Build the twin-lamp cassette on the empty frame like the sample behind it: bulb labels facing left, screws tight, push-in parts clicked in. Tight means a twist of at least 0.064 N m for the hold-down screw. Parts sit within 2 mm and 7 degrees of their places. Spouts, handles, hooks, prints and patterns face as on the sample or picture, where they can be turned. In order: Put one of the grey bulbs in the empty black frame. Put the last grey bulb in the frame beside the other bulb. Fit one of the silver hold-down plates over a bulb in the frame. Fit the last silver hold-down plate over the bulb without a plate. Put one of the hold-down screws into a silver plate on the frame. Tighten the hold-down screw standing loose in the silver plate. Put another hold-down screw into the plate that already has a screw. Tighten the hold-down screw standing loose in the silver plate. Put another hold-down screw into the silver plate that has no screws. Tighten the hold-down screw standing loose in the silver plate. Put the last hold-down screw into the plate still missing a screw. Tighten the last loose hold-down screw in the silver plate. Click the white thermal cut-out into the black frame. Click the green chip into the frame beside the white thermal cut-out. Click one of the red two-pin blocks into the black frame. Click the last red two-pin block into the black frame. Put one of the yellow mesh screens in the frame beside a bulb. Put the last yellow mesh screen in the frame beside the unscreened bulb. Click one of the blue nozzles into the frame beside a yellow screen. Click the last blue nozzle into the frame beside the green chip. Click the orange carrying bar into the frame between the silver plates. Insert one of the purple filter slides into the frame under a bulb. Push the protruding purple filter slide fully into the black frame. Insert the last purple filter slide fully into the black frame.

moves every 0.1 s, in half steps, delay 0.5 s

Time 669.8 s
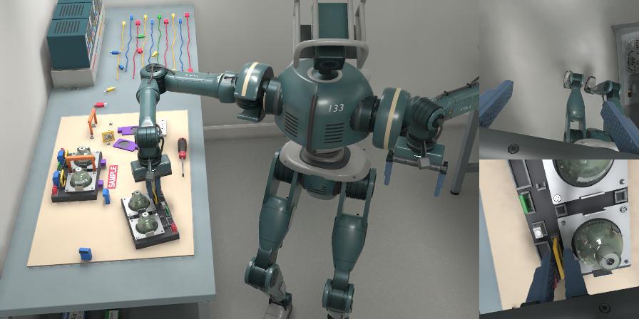C539 R430827615500600500405500467012e427769689 L602763546499600500406499535110e659720593

R493470512500506500500
R481482531500516500500
R470494552500526500503
R454500578500538500500
R444500597500548500500
R438500607500554500500
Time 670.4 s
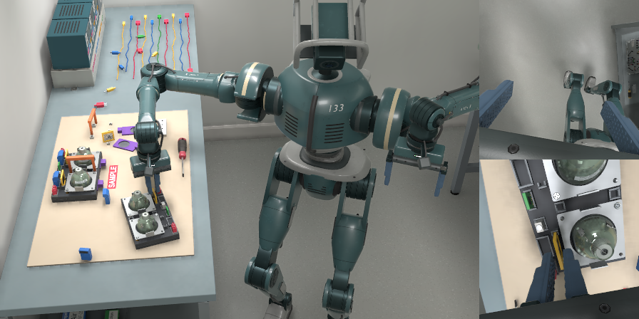C539 R430822616500600500405500469012e428769691 L602763546499600500406499535110e659720593

R434502615502558501500e550482581
R433502614502558501500e549486569
R432500615500558500500e548488559
R432500615500558500500e545488551
R433502614500558500500e539490541
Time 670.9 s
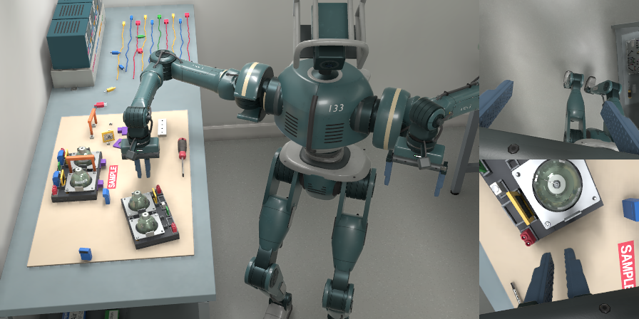C539 R416821639500600500400500509015e436764709 L602763546499600500406499535110e659720593

R435506613502558501500e531492530
R433510614502558501500e523496521
R434516615502556501500e512498511
R434518610502554501500e506502506
R445518595502548501500
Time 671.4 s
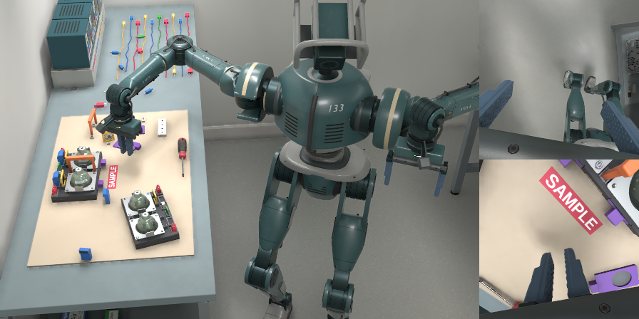C539 R400821666500600500416500554015e448760724 L602763546499600500407499535110e659720593

R455516576500540500500
R470512552500526500500
R480506533502516501500
R491504513
R495502504
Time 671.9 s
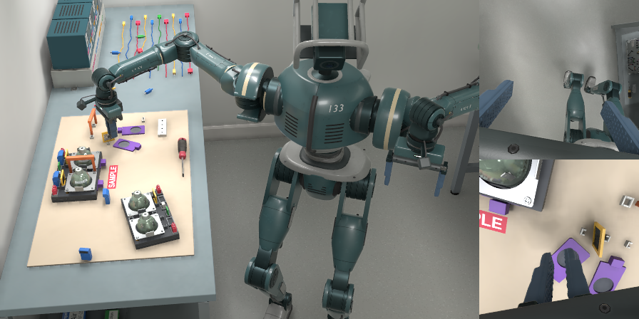C539 R384825695500600500451500587015e451760727 L601763546499600500407499535110e659720593

hold
hold
R501504498
R501512498
R501522498
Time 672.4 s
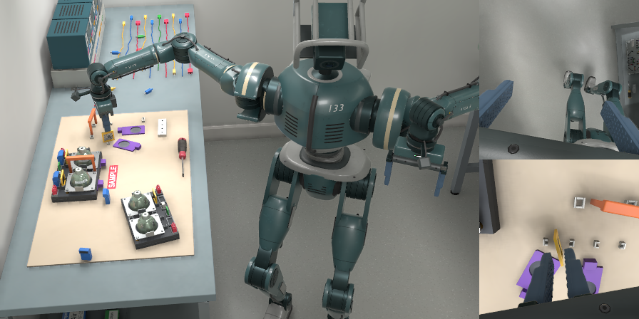C539 R380827703500600501464499593015e450761726 L602763546499600500406499535110e659720593

R500528500
R500526500
R500516500
R498508499
hold
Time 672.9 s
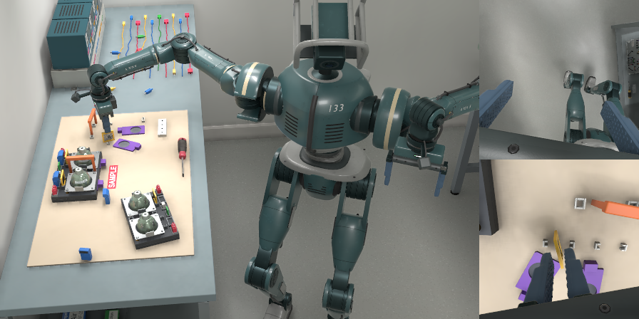C539 R380829703500600501464499593015e449761725 L602763546499600500406499535110e659720593

hold
R502500501499500502485
hold
hold
hold
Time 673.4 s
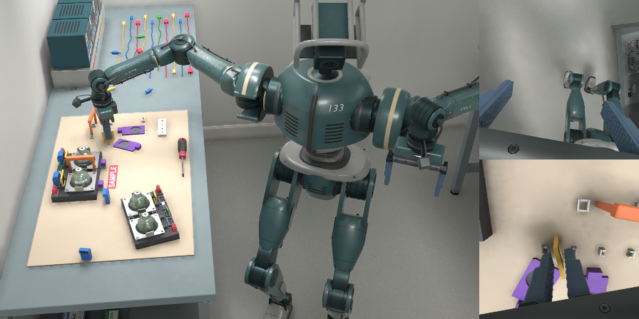C539 R379833703500600501464499593015e449762725 L602763546499600500406499535110e659720593

hold
hold
R500484500
R502466496e503498504
R508436484501494498500e508494506
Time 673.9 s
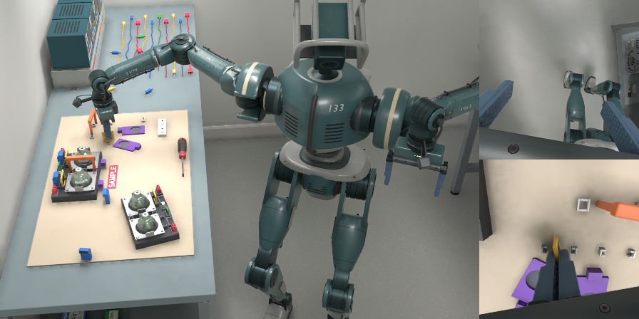C539 R380833703499600500464499593002e449762725 L602763546499600500406499535110e659720593

R517416468500488500500
R530416444500478500500
R542432421501470498500
R553458401499460497500
R559482389498456499500
R563496382498454499500e482508483
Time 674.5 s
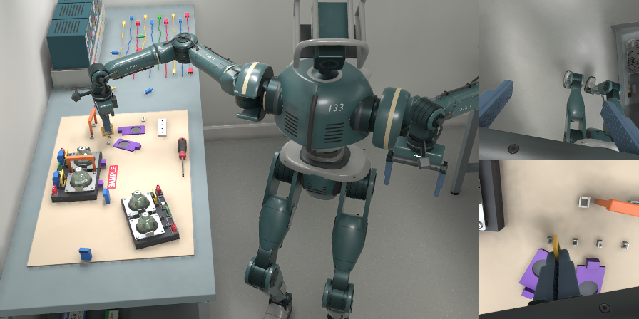C539 R381821699499600501460499592002e451760727 L601763546499600500406499535110e659720593

R564500380500452500500e471514473
R564500380501452498500
R563500382498454499500
R564500380498454499500
R563500382498454499500
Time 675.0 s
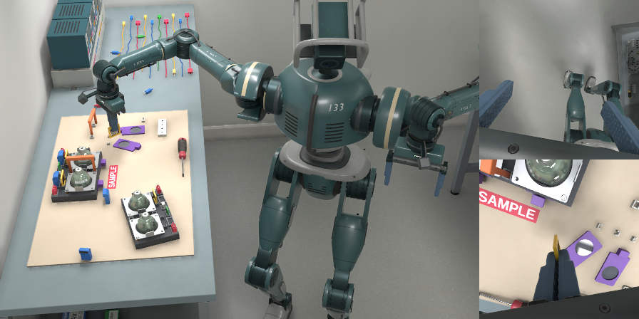C539 R396811671499600501428499570002e450758725 L602763546499600500406499535110e659720593

R563500382499452497500
R563500382500452500500
R563502382500454500500
R564504380498454499500
R563512382498454499500
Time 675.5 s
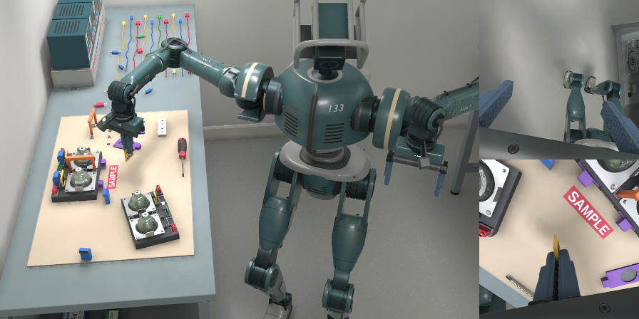C539 R411811643499600500408499538002e438761713 L602763546499600500406499535110e659720593

R562520384500454500500e475530382
R557532394500458500500
R548538410497464501500
R538542434498474499500
R524534454498482499500
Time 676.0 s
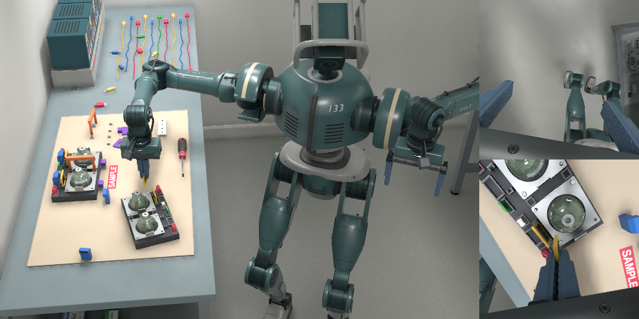C539 R427812613500600500400500497002e427770686 L602763546499600500406499535110e659720593

R512524477500490500500
R504516493
R500508500
hold
hold
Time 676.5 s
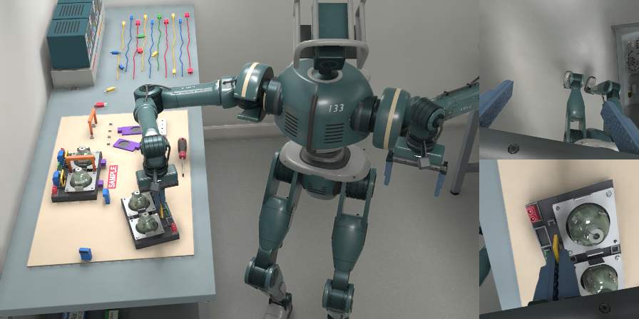C539 R439822591500600500405500468002e425776665 L602763546499600500406499535110e659720593

hold
R500504500
R500508500
R500510500
R500510500
R500512500
R500514500
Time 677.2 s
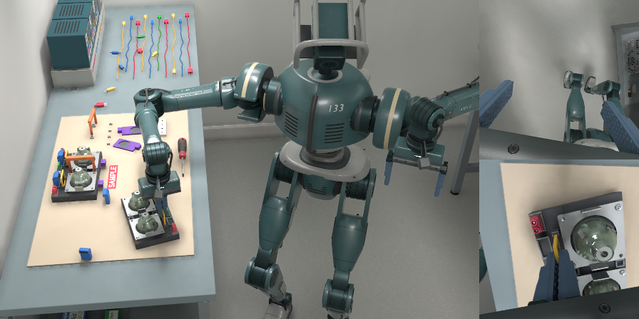C539 R439824591500600500406500467002e425776664 L602763546499600500406499535110e659720593

R500512500
R500510500
R500506500
hold
R500504500500500500500
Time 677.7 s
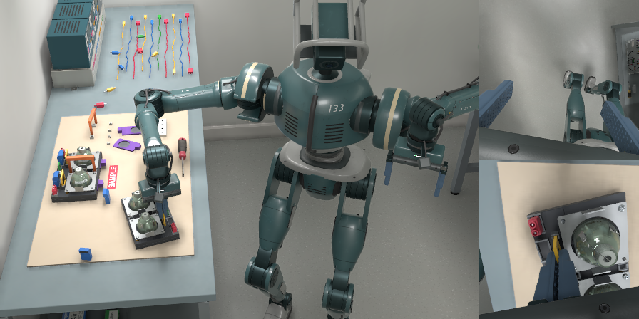C539 R439827591500600500406500467002e425777664 L602763546499600500406499535110e659720593

hold
R500500500
hold
hold
hold
R500500500500500500510
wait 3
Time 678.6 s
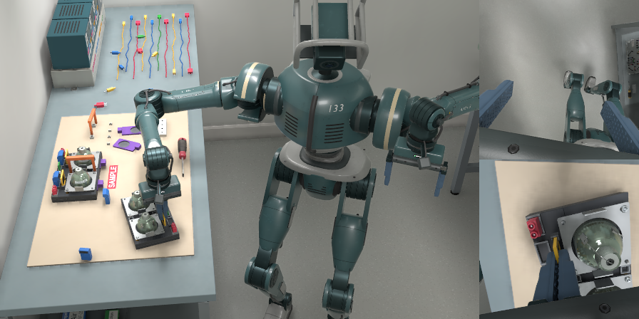C539 R439828591500600500406500467002e425777664 L602763546499600500406499535110e659720593

hold
hold
hold
hold
hold
hold
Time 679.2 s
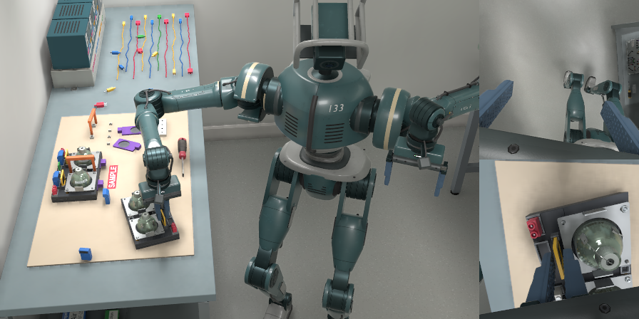C539 R439828591500600500406500467012e425777664 L602763546499600500406499535110e659720593

hold
hold
hold
R500488500
R499476502
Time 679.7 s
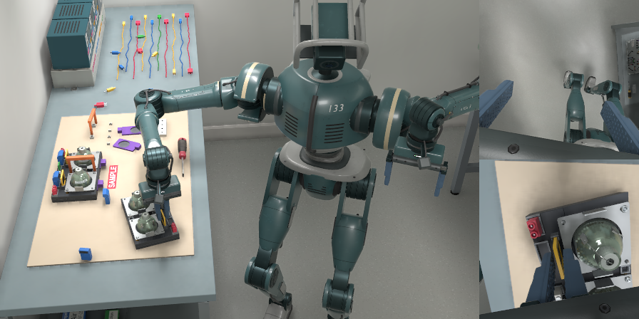C539 R439828591500600500406500467012e425777664 L602763546499600500406499535110e659720593

R493458505500508500500
R484450512500518500528
R466460521500536500500
R448480533500554500500
R430494546500574500500
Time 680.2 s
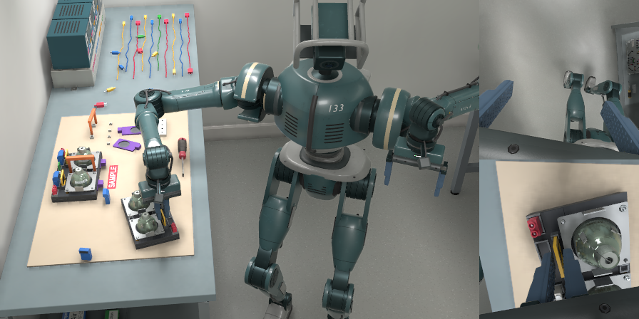C539 R439825591500600500406500467012e425777664 L602763546499600500406499535110e659720593

R419500554500586500500
R413502558500592500500
R413500558500594500500
R412502559502596501500
R414508559502594501500
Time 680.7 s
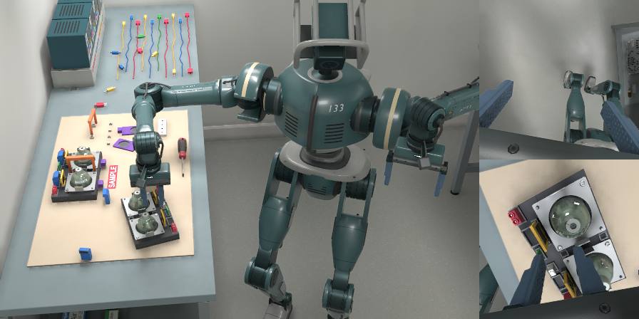C539 R426818599500600499401500513040e425774672 L602763546499600500406499535110e659720593

R415516557502590501500
R423524552500584500500
R437532541500568500500
R454534530500550500500
R475528516502528501500
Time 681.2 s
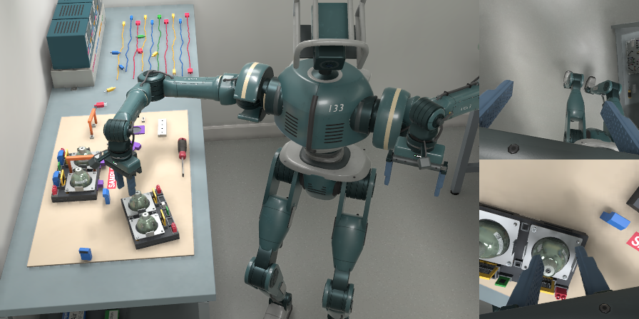C539 R406818613500600500437500578040e426771684 L602763546499600500406499535110e659720593

R489518508
R497508501499502502500
hold
R500500500500500500500
hold
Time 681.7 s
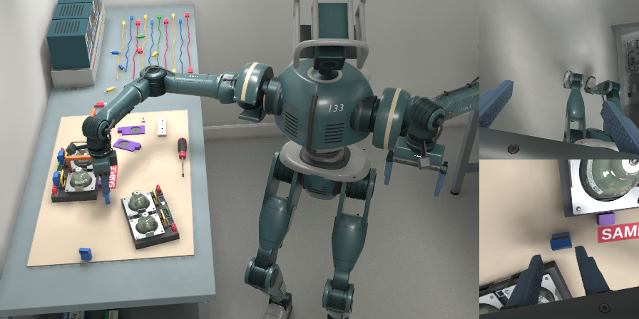C539 R392825623500600500486500599040e427770688 L601763546499600500406499535110e659720593

hold
R501504498
R501510498
R500520500
R500526500
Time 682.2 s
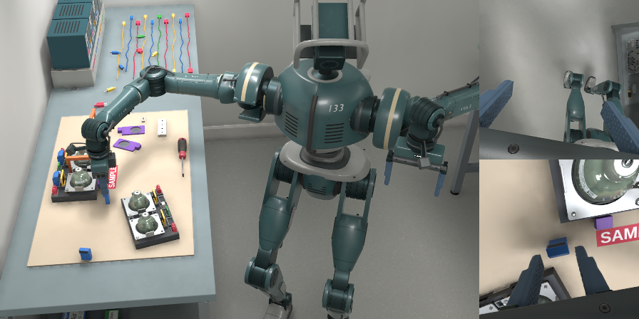C539 R391826623500600500488500599040e427770688 L602763546499600500406499535110e659720593

R500522500
R500514500
R500508500
hold
hold
R500500500500500500477
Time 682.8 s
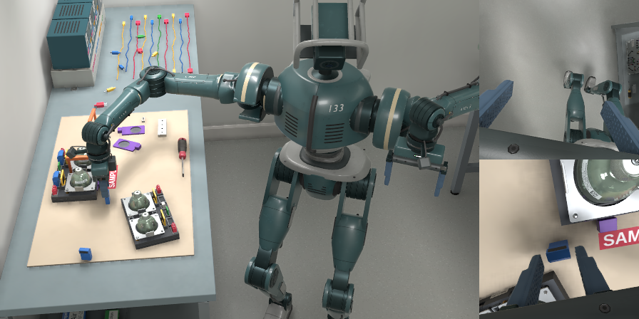C539 R391831623500600500487500599040e427771688 L602763546499600500406499535110e659720593

hold
hold
hold
hold
hold
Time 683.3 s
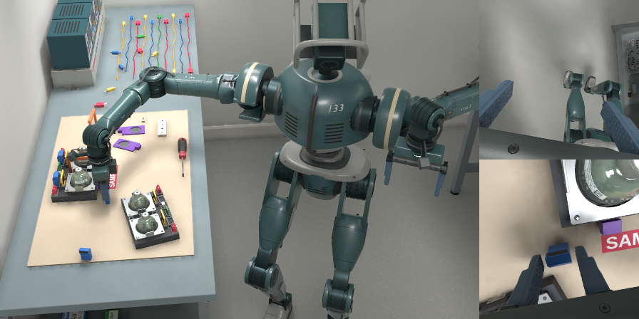C539 R391832623500600500487500599036e427771688 L602763546499600500406499535110e659720593

R502486501
R507468499500498500500
R522440496500496500500
R542422493500494500500
R566416490500492500500
R588424488500488500500
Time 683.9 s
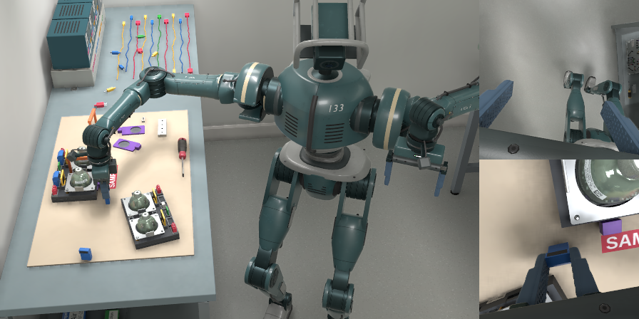C539 R391831623500600500487500599027e427771688 L601763546499600500406499535110e659720593

R607450487501484498500
R618474486501484498500
R612494485501484498500
R601506486501486498500
R576524489501490498500
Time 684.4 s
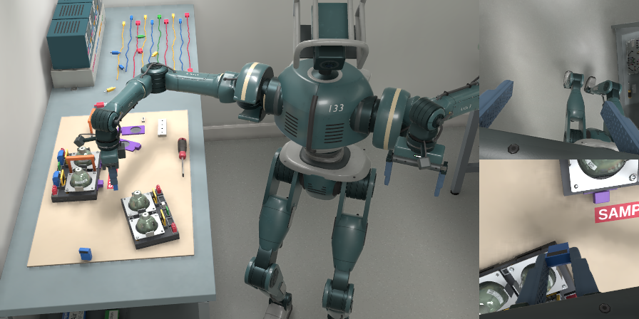C539 R404813620499600500481500598027e428768691 L602763546499600500406499535110e659720593

R554538493499494497500
R530552495499496497500
R513556498
R504546500
R500528500
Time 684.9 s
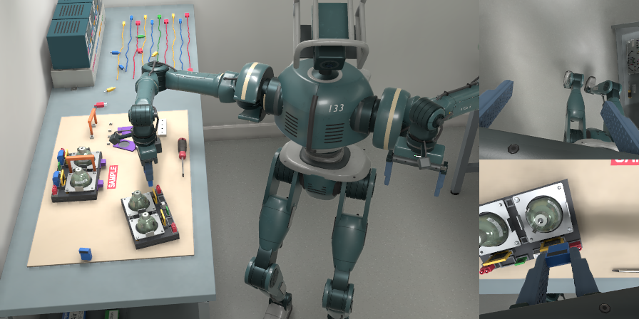C539 R432813617499600501468499595027e428768690 L602763546499600500406499535110e659720593

R500512500
R500504500
hold
hold
hold
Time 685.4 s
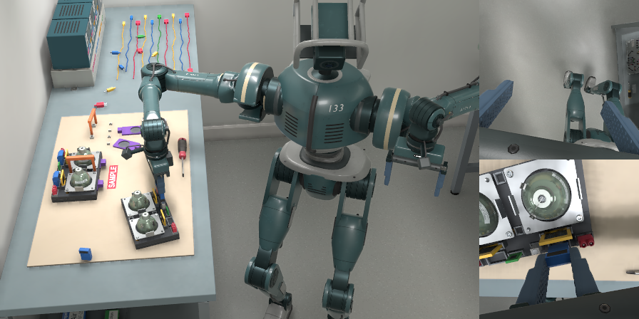C539 R435823617500600500467500594027e428769691 L602763546499600500406499535110e659720593

hold
R500504500
R500508500
R500512500
R500512500
R500514500
R498516499
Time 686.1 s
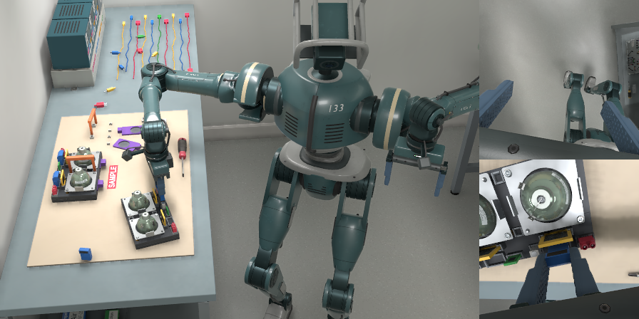C539 R435824617500600500467500594027e428769691 L602763546499600500406499535110e659720593

R498520499
R498522499
R498522499
R498518499
hold
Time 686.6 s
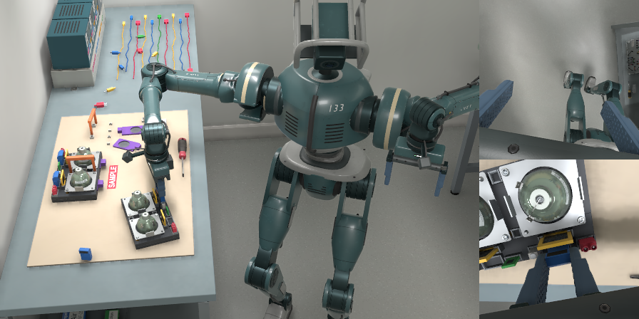C539 R435825617500600500467500594027e428769691 L602763546499600500406499535110e659720593

hold
R498512499
R498506499
R500502500
R500498500
R500496500
hold
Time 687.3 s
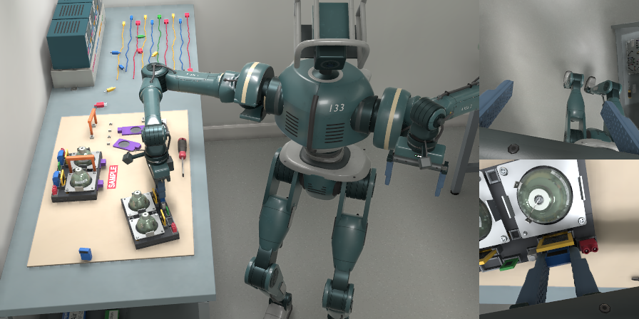C539 R435827617500600500467500594027e428769691 L602763546499600500406499535110e659720593

hold
R500500500
hold
hold
hold
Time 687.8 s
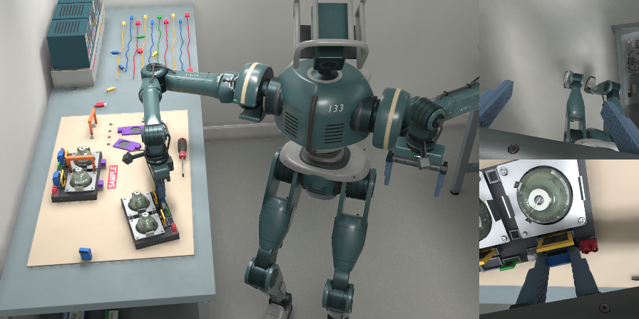C539 R435827617500600500467500594027e428769691 L601763546499600500406499535110e659720593

R500500500500500500510
R500500500500500500507
hold
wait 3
R500486500
R500470500
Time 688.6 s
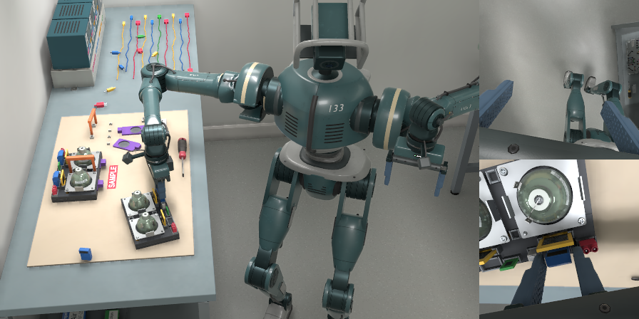C539 R435826617500600500467500594034e428769691 L602763546499600500406499535110e659720593

R500450500
R500440500
R500448500
R500464500
R500482500
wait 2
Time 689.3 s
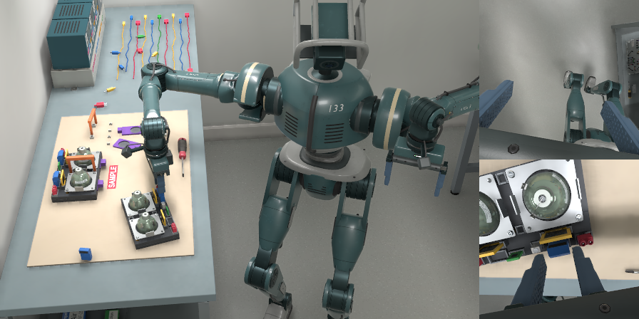C539 R435818617500600500467500594034e428769691 L602763546499600500406499535110e659720593

hold
B503498505
B511491519
B521484537
B527480548
B526481546
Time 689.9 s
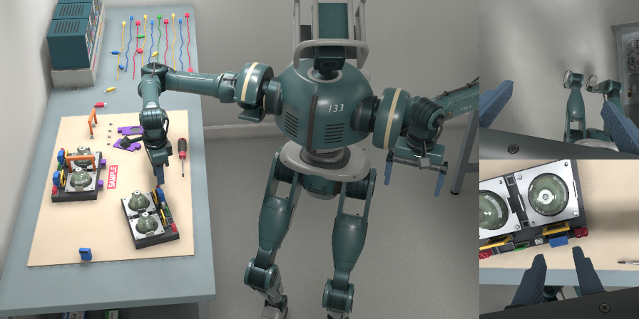C539 R435813617500600500467500594034e428769690 L602763546499600500406499535110e659720593

B518486531
hold
hold
hold
hold
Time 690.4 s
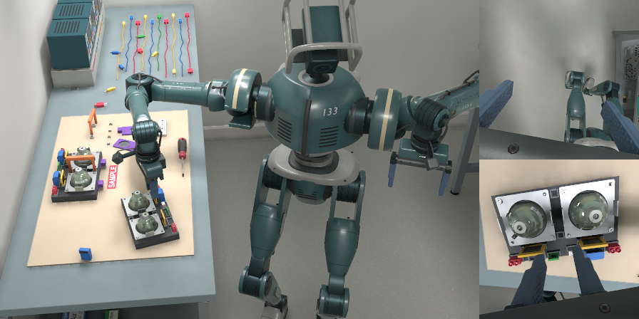C539 R430813592500600501455500589034e415769667 L605763545499600500403499523110e656720598

hold
hold
hold
hold
hold
